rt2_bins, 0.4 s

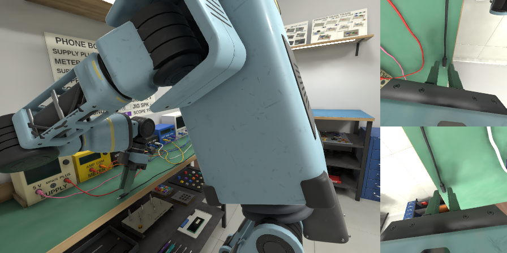R 334 -467 833, -2 -42 -91, 100 -5 0, 20. L 333 172 831, 7 42 -90, -98 19 1, 22. Base. Camera -158 490 1143, 54 -81 -22, -84 -55 -6

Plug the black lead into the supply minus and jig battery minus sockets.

0 128 129 114 128 127 126 209 128 128 116 128 128 127 205 128 128 128
